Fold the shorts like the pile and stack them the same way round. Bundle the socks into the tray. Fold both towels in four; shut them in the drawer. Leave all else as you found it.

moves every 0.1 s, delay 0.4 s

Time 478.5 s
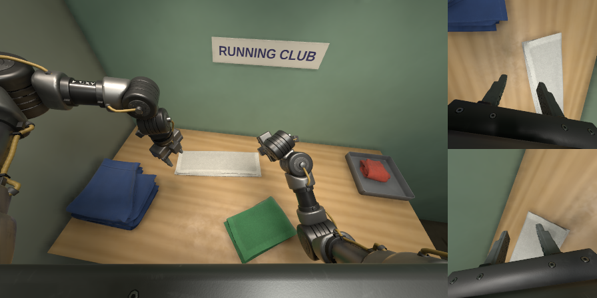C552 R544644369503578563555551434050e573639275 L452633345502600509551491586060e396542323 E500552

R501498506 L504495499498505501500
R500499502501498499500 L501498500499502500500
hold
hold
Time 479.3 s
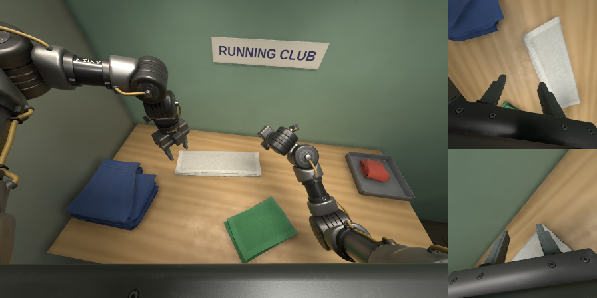C552 R546640376500571571571550450050e580636280 L456625344500600500565500576060e403534325 E500552

Re506493512
Re507491514
Re508489515
Re510487517
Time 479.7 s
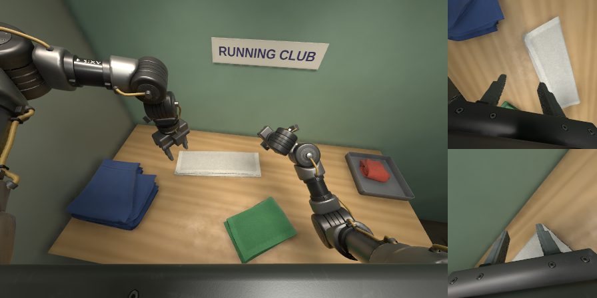C552 R546641376500571571571550450050e583634282 L456626344500600500565500576060e403534325 E500552

R500501501e512485518
Re516481520
Re519478521
R499501500e521475522
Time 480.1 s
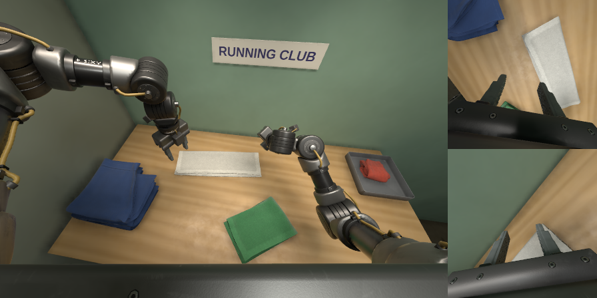C552 R546641376500570571571550450050e587630288 L456626344500600500565500576060e403534325 E500552

Re523471521
Re523467522
Re527458525
R503500501500500500500e526455524
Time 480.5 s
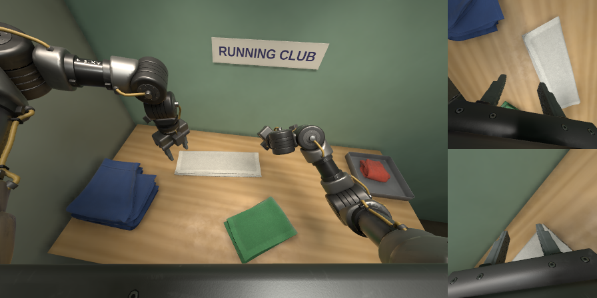C552 R546641377500570571571550450050e595620296 L456626344500600500565500576060e403534325 E500552

Re518462519
R500501500e514460519
Re510459519
Re507459518
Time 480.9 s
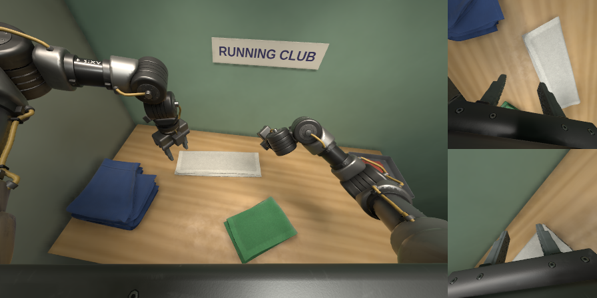C552 R546641377500570571571550450050e604606304 L456626344500600500565500576060e403534325 E500552

Re504459517
Re500458517 L500501500
Re497457517
Re494458516
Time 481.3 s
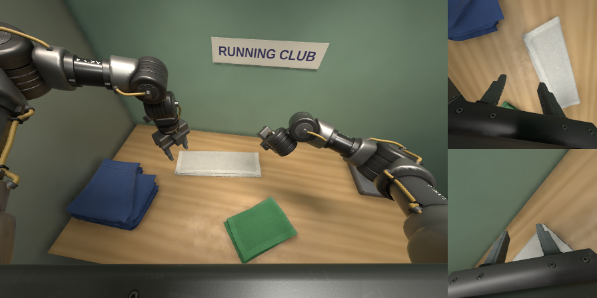C552 R546641377500570571571550450050e608590312 L456626344500600500565500576060e403534325 E500552

Re493469511
R500501499
hold
hold
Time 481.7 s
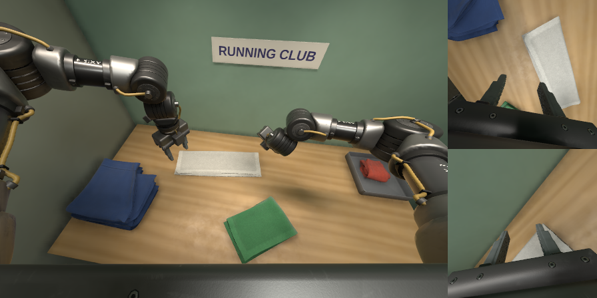C552 R546641377500570571570551450050e607573318 L456626344500600500565500576060e403534325 E500552

hold
hold
B500500503
B500500512
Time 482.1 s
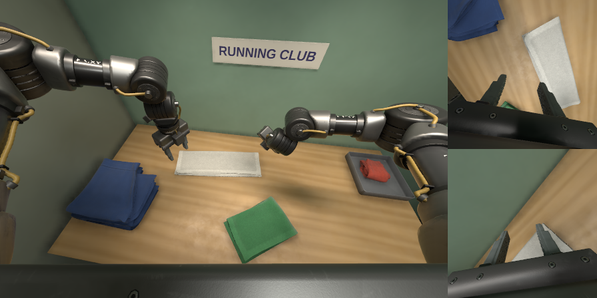C552 R546641377500570571570550450050e606570320 L456626344500600500565500576060e403534325 E500552

B500500526
B500500541
R497500500 L497501500 B500500553
B500500563
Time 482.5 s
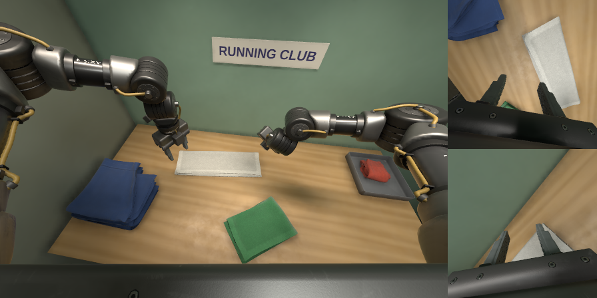C552 R546641377500571571570550450050e606570320 L456626344500600500565500576060e402534325 E500552

R497500500 L497501499 B500500571
B500500576
B500500579
R500501500 B500500580
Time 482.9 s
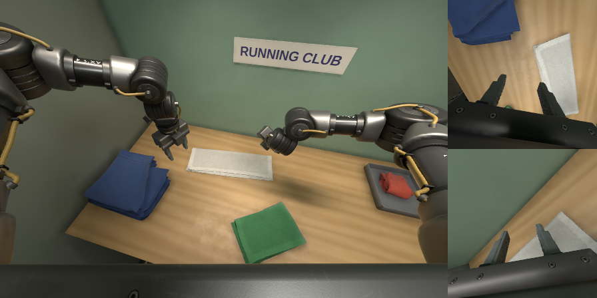C552 R545641376500571571571550450050e606570320 L455626344500600500565500576060e402534324 E500552

B500500578
B500500572
B500500563
B500500553
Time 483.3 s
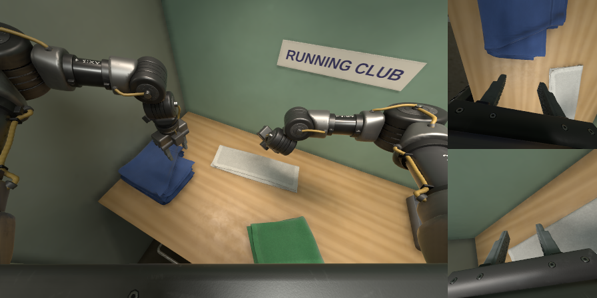C552 R545641377500571571571550450050e606570320 L455626344500600500565500576060e402534324 E500552

R502501499 B500500542
R503501499 B500500530
L502501500 B500500514
R503501499 L503501501
